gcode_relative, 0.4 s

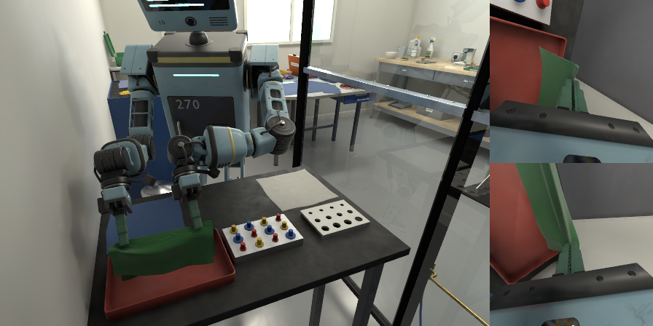R 689 -53 158, 63 32 -71, 64 31 71, 2. L 613 107 158, 62 33 -71, 63 33 70, 2. Base. Camera 1182 301 629, -89 -11 -45, -11 99 -2

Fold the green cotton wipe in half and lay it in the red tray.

T1 G91 G1 X32.0 Y16.4 Z22.7 A2.5 B-5.9 C0.0 S3.0
T2 G91 G1 X32.3 Y16.4 Z21.4 A2.9 B-5.7 C-0.2 S3.0
